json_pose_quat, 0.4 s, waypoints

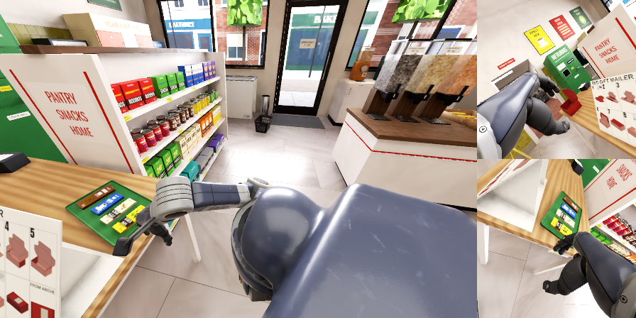R 400 -198 927, 1 -1 -100, 100 1 1, 65, tips 15 7 124, 23 87 126, 7 87 125, -10 40 66, -22 39 59. L 548 253 1184, 67 -24 -71, -66 24 -71, 62, tips 15 -8 124, 24 -85 125, 6 -85 125, -10 -41 66, -21 -39 60. Base. Head -62 34. Camera 73 -80 1370, 39 -73 -56, -88 -47 0
{"right": {"position": [0.400, -0.198, 0.927], "rotation": [0.006, 0.705, 0.709, -0.001], "gripper": 0.065, "thumb": [0.015, 0.007, 0.124], "index": [0.023, 0.087, 0.126], "middle": [0.007, 0.087, 0.125], "ring": [-0.010, 0.040, 0.066], "little": [-0.022, 0.039, 0.059]}, "left": {"position": [0.548, 0.253, 1.184], "rotation": [0.221, -0.530, 0.756, -0.314], "gripper": 0.062, "thumb": [0.015, -0.008, 0.124], "index": [0.024, -0.085, 0.125], "middle": [0.006, -0.085, 0.125], "ring": [-0.010, -0.041, 0.066], "little": [-0.021, -0.039, 0.060]}, "base": [0.000, 0.000, 0.000], "head": [-1.083, 0.595]}

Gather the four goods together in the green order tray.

{"right": {"position": [0.400, -0.199, 0.926], "rotation": [0.006, 0.705, 0.710, -0.002], "little": [-0.021, 0.039, 0.060]}, "left": {"position": [0.549, 0.252, 1.184]}, "base": [0.012, -0.073, 0.123], "head": [-1.081, 0.595]}
